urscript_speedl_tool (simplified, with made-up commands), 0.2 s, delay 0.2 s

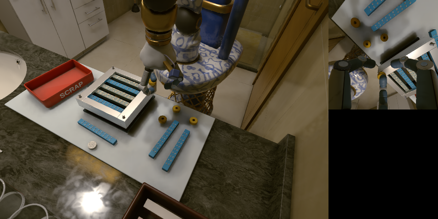R -6 373 396, -1 100 0, -100 -1 10, 37, tips 0 -27 133, 23 13 133, -23 13 132. Camera 481, 3 77 64, 100 -4 0

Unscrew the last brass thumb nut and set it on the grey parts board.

speedl(in_tool([-0.038, 0.051, 0.002, 0.02, 0.01, 1.99]), a=5)
rq_move(188)
set_thumb([0.000, 0.000, 0.000])
set_index([0.000, 0.000, 0.000])
set_middle([0.000, 0.000, 0.000])
